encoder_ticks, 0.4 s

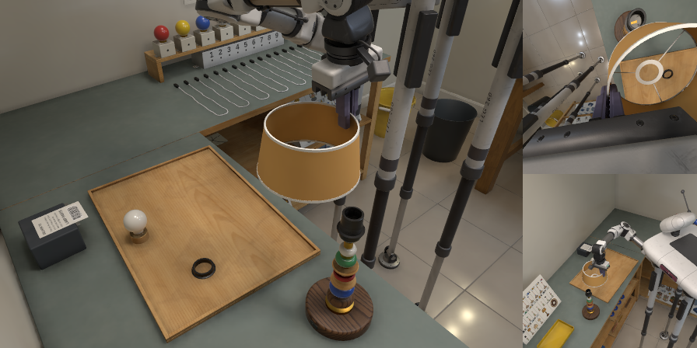R joints -16 113 -73 101 -56 100 8, 353 419 396, -12 -6 -99, 88 45 -13, 3. Torso joints 666. Base. Camera 580 1016 762, -10 -78 -61, -99 14 -3
1868,3333,1215,3202,1412,3182,2135,3,666,0,0,2048

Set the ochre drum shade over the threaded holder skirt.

1695,3341,1139,3073,1381,3160,2155,0,666,0,0,2048
